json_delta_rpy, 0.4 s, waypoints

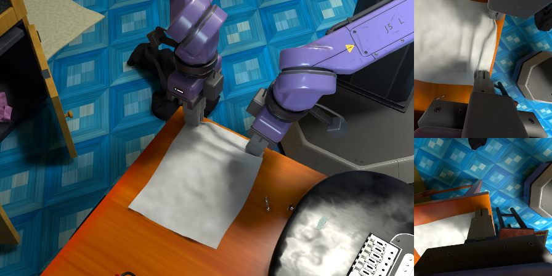R 617 -197 733, 5 0 -100, -100 0 -5, 2. L 617 -71 736, 5 -26 -97, -100 -2 -5, 2. Camera 1127 122 1480, -52 -29 -80, -52 86 2

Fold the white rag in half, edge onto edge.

{"right": {"position": {"x": 0.0, "y": -0.3, "z": 7.8}, "rotation": {"roll": 0.0, "pitch": 0.2, "yaw": 0.0}, "grip": 0.00}, "left": {"position": {"x": 0.1, "y": -0.1, "z": 7.8}, "rotation": {"roll": 0.0, "pitch": 0.2, "yaw": 0.0}, "grip": 0.00}}
